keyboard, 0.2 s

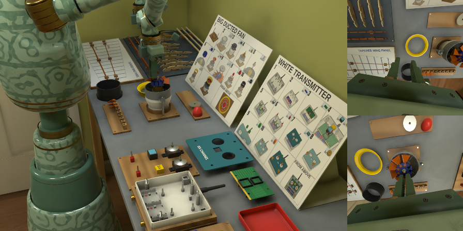R -96 707 1554, 0 100 -1, 40 -1 -92, 5. L -136 664 1768, 1 100 -1, 6 -1 -100, 28. Base. Camera 859, -2 49 87, 100 3 0

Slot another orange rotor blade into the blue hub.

R> f3 s1
